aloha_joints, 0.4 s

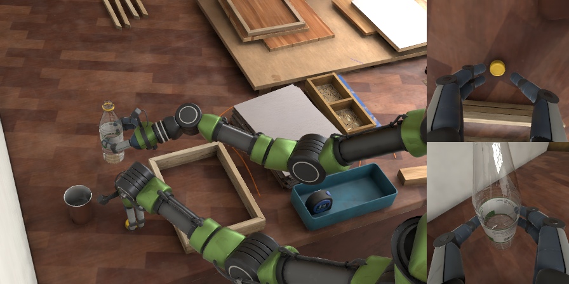R joints 2 39 55 62 -48 37, 896 -172 129, 92 0 -40, 0 -100 0, 54, tips 0 -34 145, 12 36 146, -12 38 146. L joints -16 46 49 20 -60 149, 749 -2 38, 0 0 -100, 73 -68 0, 42, tips 0 30 145, 12 -29 147, -12 -29 147. Torso joints 164. Camera 242 817 1344, 23 -65 -72, -92 -39 6
[-0.277, 0.800, 0.859, 0.344, -1.044, 2.592, 0.33, 0.000, 0.030, 0.145, 0.012, -0.029, 0.147, -0.012, -0.029, 0.147, 0.033, 0.678, 0.954, 1.090, -0.844, 0.651, 0.42, 0.000, -0.034, 0.145, 0.012, 0.036, 0.146, -0.012, 0.038, 0.146, 0.164]

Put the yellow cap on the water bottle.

[-0.276, 0.806, 0.814, 0.355, -1.005, 2.574, 0.33, 0.000, 0.030, 0.145, 0.012, -0.029, 0.147, -0.012, -0.029, 0.147, 0.033, 0.678, 0.956, 1.089, -0.844, 0.651, 0.31, 0.000, -0.004, 0.135, 0.012, 0.011, 0.140, -0.012, 0.013, 0.141, 0.164]
